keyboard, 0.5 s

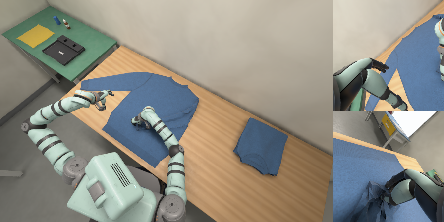R -200 1018 373, 0 100 0, -100 0 3, 10, tips 14 30 104, 18 53 106, 3 54 105. L -336 772 428, 0 100 0, -33 0 -94, 81, tips 13 10 103, 18 -89 104, 3 -90 105. Base. Camera 1048, 1 90 43, 100 -1 0

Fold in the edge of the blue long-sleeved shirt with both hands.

R> a7 z41 thumb 0 -7 0 index 0 6 -1 middle 0 4 0
